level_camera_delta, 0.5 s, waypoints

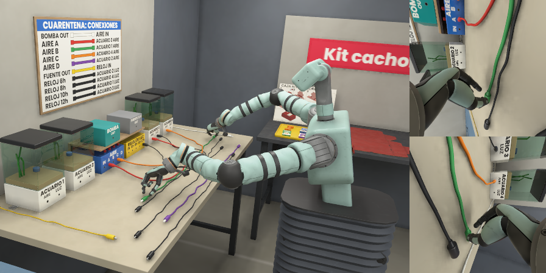R 93 655 2104, 17 76 62, -96 -1 27, 9, tips 13 24 105, 13 55 105, 6 36 63. L -176 653 1313, -27 76 -59, 91 0 -42, 9, tips 12 -24 105, 13 -55 105, 6 -36 62. Base. Camera 1501, 2 30 95, 100 -7 0

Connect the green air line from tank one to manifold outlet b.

R500517500503500499494t501506499i501496499m500500499 L500517500497501502494t501496500i500504500m500500500 B500500500
